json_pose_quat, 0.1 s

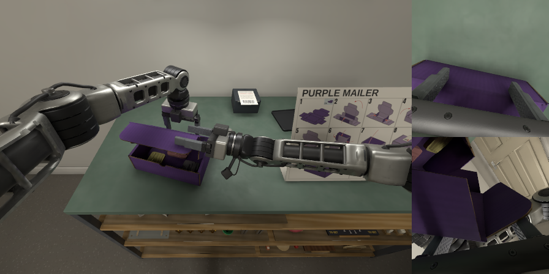R 455 55 178, 28 96 0, -88 26 39, 85. L 581 87 73, 0 0 -100, -28 -96 0, 104. Base. Head 0 46. Camera 120 0 512, 70 0 -72, 0 -100 0
{"right": {"position": [0.455, 0.055, 0.178], "rotation": [0.470, -0.302, 0.639, 0.528], "gripper": 0.085}, "left": {"position": [0.581, 0.087, 0.073], "rotation": [0.001, -0.990, 0.141, 0.000], "gripper": 0.104}, "base": [0.000, 0.000, 0.000], "head": [0.001, 0.800]}

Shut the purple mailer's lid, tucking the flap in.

{"right": {"position": [0.453, 0.055, 0.172], "rotation": [0.494, -0.333, 0.625, 0.504]}, "left": {"position": [0.581, 0.087, 0.072], "rotation": [0.001, -0.990, 0.141, 0.001]}, "head": [-0.001, 0.801]}
